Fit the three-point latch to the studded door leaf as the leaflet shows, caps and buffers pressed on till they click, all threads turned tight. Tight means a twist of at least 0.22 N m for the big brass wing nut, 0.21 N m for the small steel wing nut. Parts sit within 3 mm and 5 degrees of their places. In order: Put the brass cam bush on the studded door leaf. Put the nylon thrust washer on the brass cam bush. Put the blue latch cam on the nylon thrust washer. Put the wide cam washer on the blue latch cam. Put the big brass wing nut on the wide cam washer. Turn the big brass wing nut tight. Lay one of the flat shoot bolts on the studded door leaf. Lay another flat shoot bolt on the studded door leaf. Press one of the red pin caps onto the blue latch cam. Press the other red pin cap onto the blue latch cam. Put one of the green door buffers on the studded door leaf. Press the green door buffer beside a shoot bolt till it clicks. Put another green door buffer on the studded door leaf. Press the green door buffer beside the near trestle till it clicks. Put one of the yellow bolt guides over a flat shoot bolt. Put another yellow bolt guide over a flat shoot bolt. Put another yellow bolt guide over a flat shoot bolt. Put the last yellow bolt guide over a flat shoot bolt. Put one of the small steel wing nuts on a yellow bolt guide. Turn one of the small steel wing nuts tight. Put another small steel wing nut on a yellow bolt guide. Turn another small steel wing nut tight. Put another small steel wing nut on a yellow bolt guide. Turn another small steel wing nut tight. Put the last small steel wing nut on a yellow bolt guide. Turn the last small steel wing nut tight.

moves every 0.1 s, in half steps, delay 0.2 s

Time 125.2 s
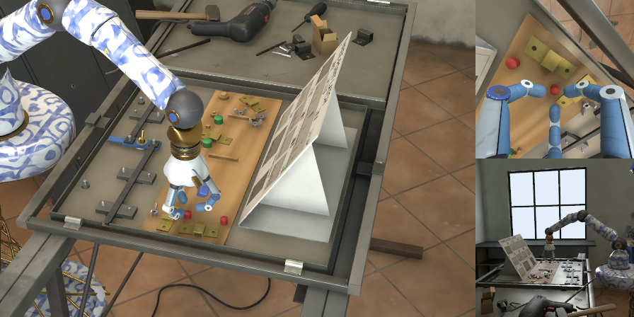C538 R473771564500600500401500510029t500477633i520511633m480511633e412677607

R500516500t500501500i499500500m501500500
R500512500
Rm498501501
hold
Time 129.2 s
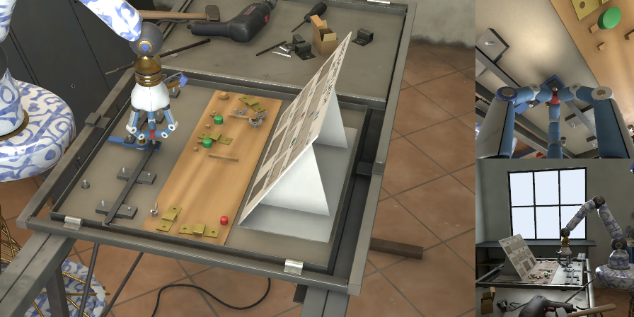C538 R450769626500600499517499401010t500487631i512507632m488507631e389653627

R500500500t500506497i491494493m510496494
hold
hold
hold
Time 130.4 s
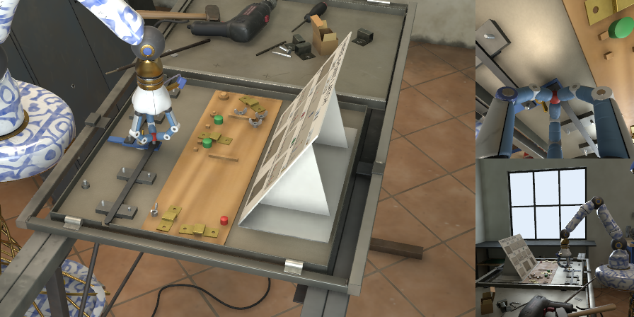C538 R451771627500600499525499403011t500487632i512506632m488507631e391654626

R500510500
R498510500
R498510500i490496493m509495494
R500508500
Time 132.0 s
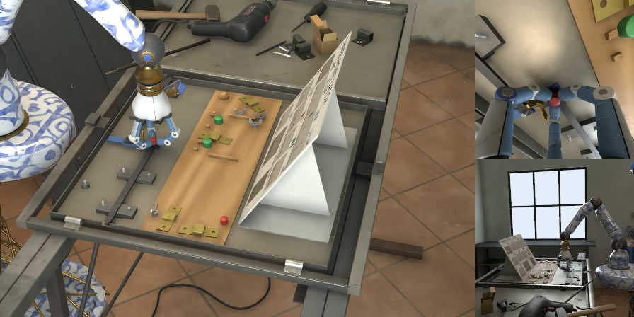C538 R450775627500600499525499403013t500486631i513507631m487508631e393655626

Rt500495500m497502500
Rt500498500m499501500
R500498500t500499500
R500492500t500499501i502501501m499500501
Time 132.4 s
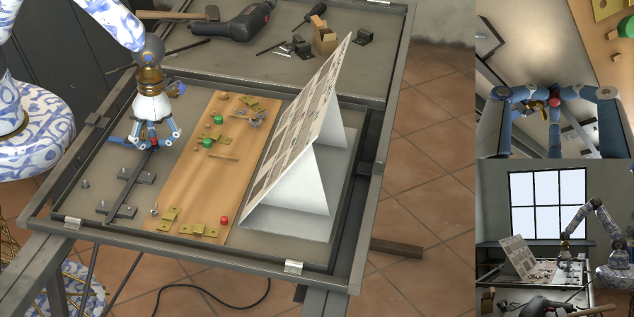C538 R451775627500600499525499403021t500481631i516509631m484510631e393655625

R500486500m498501501
R500476500t500499501
R500470500i501501501
R500468500
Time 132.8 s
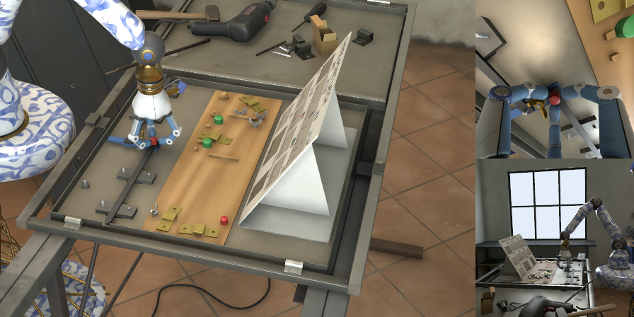C538 R451773627500600499525499403024t500480632i517510632m483510632e392655625

R502470496t500499500
R507482484500494500500
R519494469500486500500
R532500449502476500500
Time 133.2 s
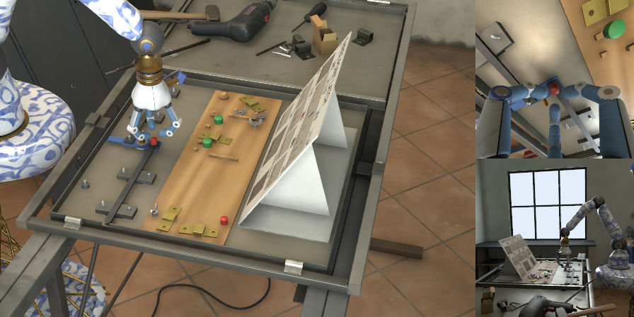C538 R451767626500600499525499403026t500479632i518511633m482511632e389653627

R545500430502468500500
R554500411500462500500
R560502401498456498500
R563502397500454498500
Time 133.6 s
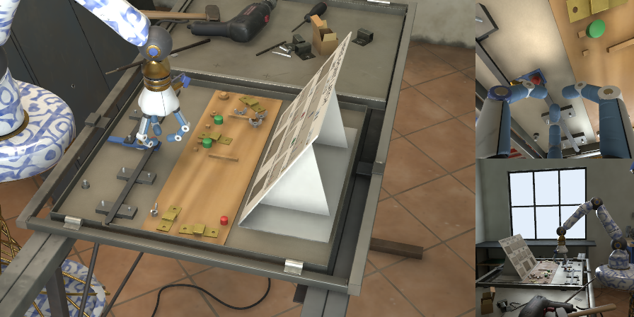C538 R457766617500600500540500408026t500479632i518511633m482511632e392656621

R565500395500454498500
R565500395500454498500
R563500395498454498500
R563502395498454498500
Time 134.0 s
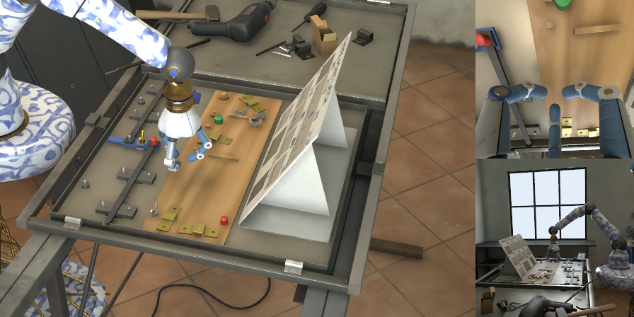C538 R470766596500600501567501426026t500479632i518511633m482511632e400665608

R563504397498454498500
R560512405498458498500
R552522420498464498500
R539524440498472498500
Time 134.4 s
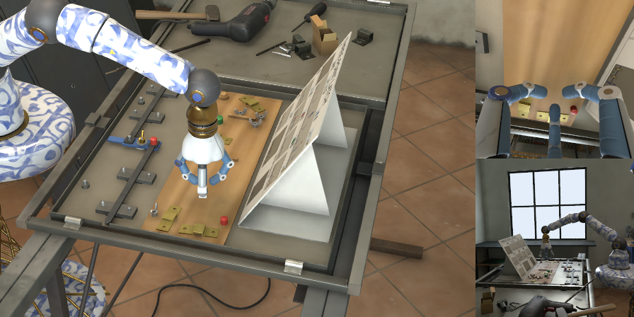C538 R483766574500600501588501452026t500479632i518511633m482511632e409681597

R528520459498480498500
R515510477
hold
hold
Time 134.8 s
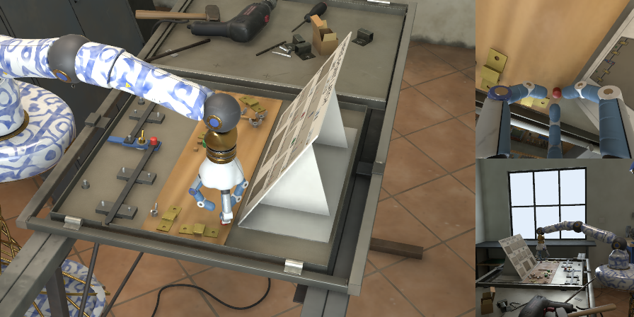C538 R491770561500600501596501471026t500479632i518511633m482511632e418700593

hold
hold
R500506500498498500500
R500512500
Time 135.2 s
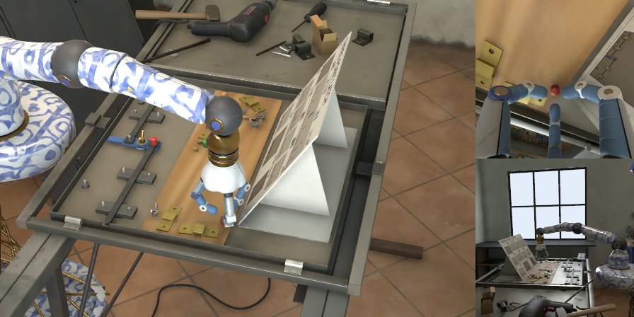C538 R492771560500600500596500472026t500479632i518511633m482511632e419701593

R502516500498498500500
R502516500
R500516500
R500512500
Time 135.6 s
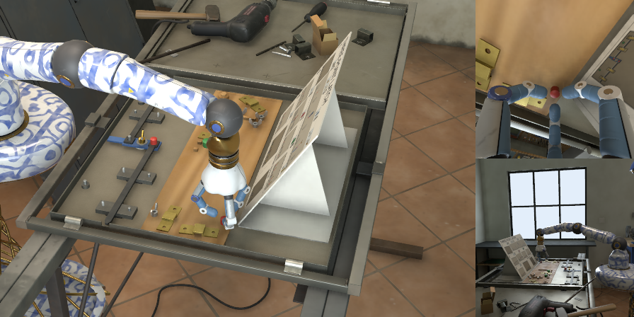C538 R493773560500600499596500474026t500479632i518511633m482511632e419702593

R500506500
hold
hold
Rt500503500i498498500m502499500
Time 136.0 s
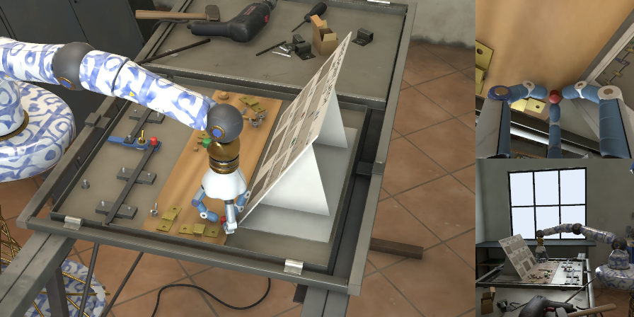C538 R493775560500600499596500474026t500479632i518511633m482511632e419702593

Rt500505500i496497500m504498500
Ri496497500
Rt500504500i495498500m504498500
Rt500503500i495498500m504498500
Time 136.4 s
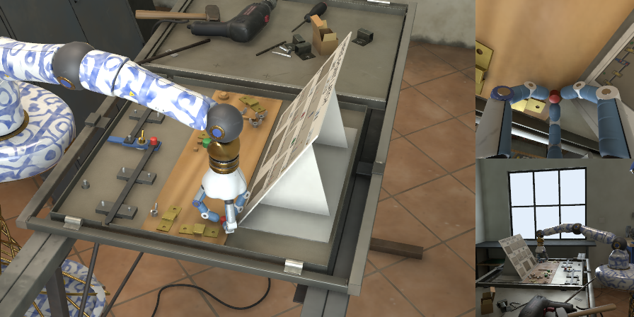C538 R493775560500600499596500474019t500483632i515508633m485509632e419702593

Rt500504501i495498500m504498501
Rt500501500i500500499m499500500
Rt500501498i496497497m503498497
Rt500504496i492495494m508495494
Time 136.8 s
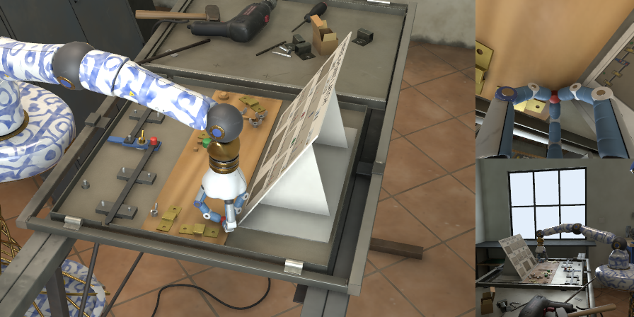C538 R493775560500600499596500474013t500486633i512507634m487508633e419702593

Rt500507495i489494492m511494492
Rm510495494
Ri491495494m509495494
hold
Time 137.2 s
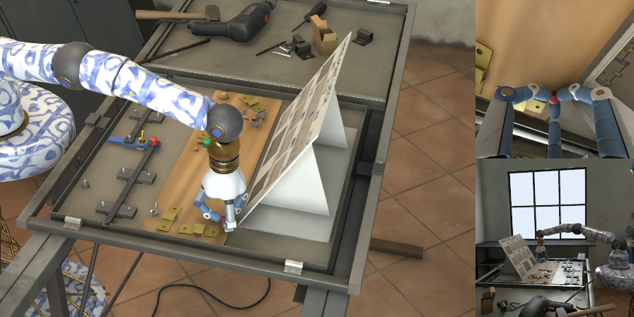C538 R493775560500600499596500474011t500486632i511506632m488507631e419702593

hold
R500494500
R498486502
R489474517
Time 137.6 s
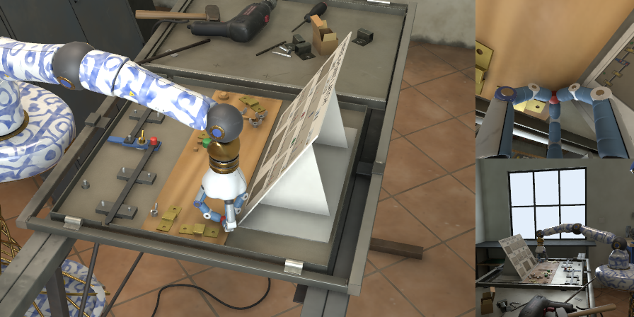C538 R493775560500600499596500474011t500486631i511506632m488507631e419702593

R473468533e468436497
R456460556e448410502
R439460575
R424474594
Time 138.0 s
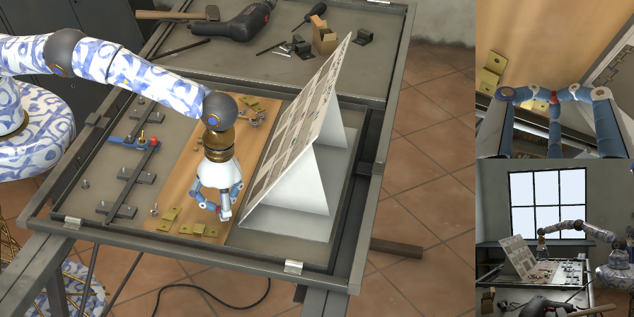C538 R489770564500600499596499474011t500486631i511506632m488507631e416695593

R415490606
R411498610
R411498610
R411498610502500504500
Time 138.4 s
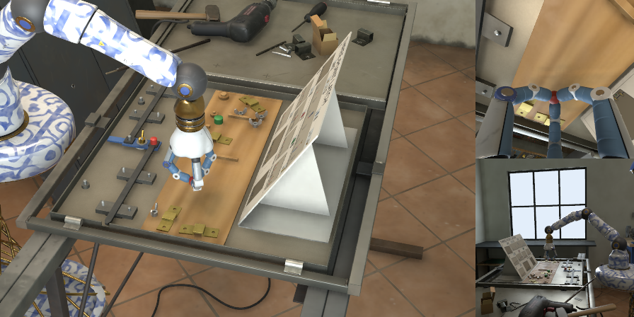C538 R473766584501600498597499474011t500486631i511506632m488507631e402673599

R411500612e446444552
R411500612
R413498608
R420498600
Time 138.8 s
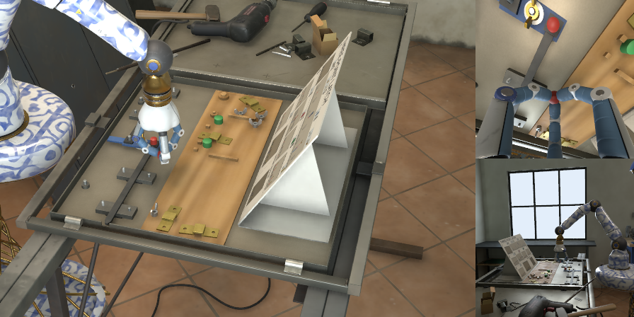C538 R452766609500600498596499474011t500486631i511506632m488507631e387656613

R432500587
R449506566
R464510548i491496494m509494493
R481514525
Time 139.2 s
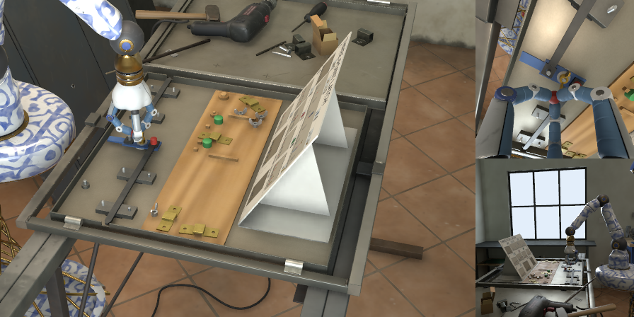C538 R439767625500600498596499474011t500486631i511506632m488507631e380650623

R494514510
R500510502502500502500
hold
hold
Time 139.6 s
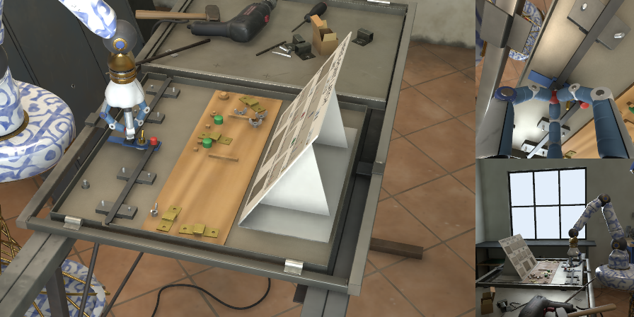C538 R435770630499600498596500474011t500486631i511506632m488507631e378649626

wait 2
R502500500
R502502500
R504504500
R504504500
